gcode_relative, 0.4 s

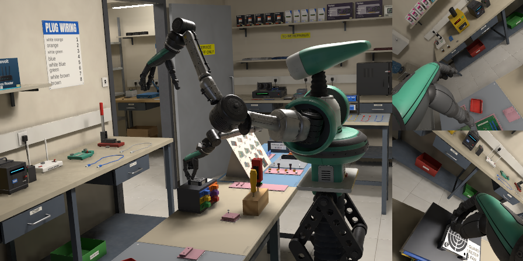R 622 -171 155, 8 3 -100, 99 -10 8, 0, tips 15 38 125, 24 55 126, 6 53 126, -10 40 63, -22 39 57. L 482 331 624, 0 0 -100, -100 1 0, 96, tips 15 12 123, 21 -106 124, 4 -106 125, -13 -107 122, -28 -104 102. Base. Camera -283 1816 763, 39 -90 -18, -92 -39 -6

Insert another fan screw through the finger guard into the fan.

T1 G91 G1 X0.0 Y0.0 Z0.0 A0.0 B0.0 C0.0 S6.8
T1 M100 (thumb) -0.4 -4.6 0.6
T1 M100 (index) 0.3 5.0 0.3
T1 M100 (middle) 0.0 5.2 1.0
